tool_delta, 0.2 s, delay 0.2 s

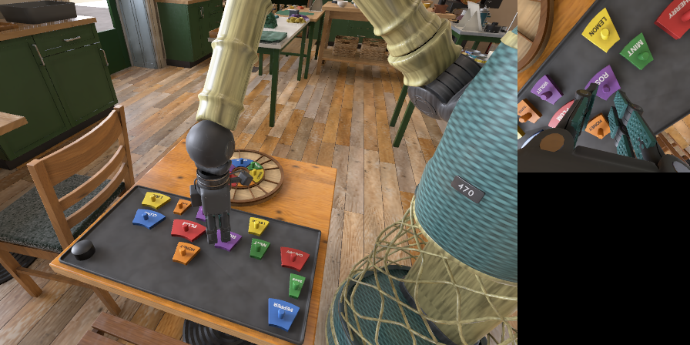R -81 489 420, 0 100 0, 23 0 -97, 30. Base. Camera 1299, 2 61 80, 100 -3 0

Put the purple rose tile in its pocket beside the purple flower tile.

R500500520500500500500 B500500500
